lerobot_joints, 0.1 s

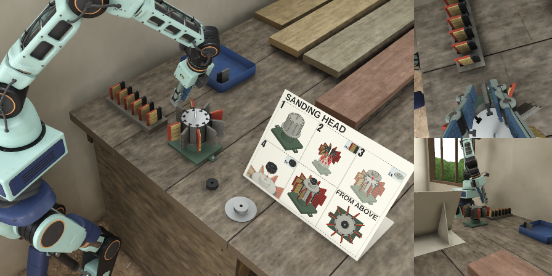R joints 55 37 13 91 15 65 -127, 437 -274 164, 11 40 -91, 97 -25 0, 26. Torso joints 365. Base. Camera -578 -928 1105, 65 35 -68, 50 -87 3
{"j1.pos": 55.0, "j2.pos": 37.3, "j3.pos": 13.2, "j4.pos": 91.3, "j5.pos": 14.6, "j6.pos": 64.9, "j7.pos": -126.9, "grip.pos": 19, "t1.pos": 365.0, "forward.pos": 0.0, "left.pos": 0.0, "turn_left.pos": 0.0}

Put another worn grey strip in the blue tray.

{"j1.pos": 55.0, "j2.pos": 38.0, "j3.pos": 13.2, "j4.pos": 91.5, "j5.pos": 14.5, "j6.pos": 64.1, "j7.pos": -127.1, "grip.pos": 19, "t1.pos": 365.0, "forward.pos": 0.0, "left.pos": 0.0, "turn_left.pos": 0.0}
